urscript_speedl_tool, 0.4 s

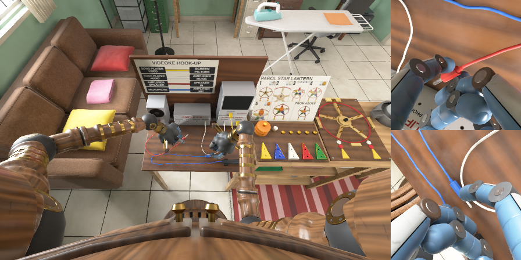R 103 929 389, -46 89 -1, 89 46 3, 0, tips 0 22 145, 20 0 179, 0 -24 103, -20 0 179. L -90 939 463, 47 88 9, -56 37 -74, 0, tips 0 -22 145, 15 -1 181, 0 25 102, -14 -1 182. Base. Head 0 60. Camera 1009, 0 87 49, 100 0 0

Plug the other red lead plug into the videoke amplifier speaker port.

speedl(in_tool([-0.017, 0.046, 0.027, 0.00, 0.02, 0.06]), a=5) # right
rq_move(255) # right
set_thumb([0.000, 0.000, 0.000]) # right
set_index([0.000, 0.000, 0.000]) # right
set_middle([0.000, 0.000, 0.000]) # right
set_ring([0.000, 0.000, 0.000]) # right
speedl(in_tool([-0.021, -0.029, 0.003, 0.06, -0.52, -0.48]), a=5) # left
rq_move(255) # left
set_thumb([0.000, 0.000, 0.000]) # left
set_index([0.000, 0.000, 0.000]) # left
set_middle([0.000, 0.000, 0.000]) # left
set_ring([0.000, 0.000, 0.000]) # left
set_base([0.000, 0.000, 0.000])
set_head([0.00, 0.00])
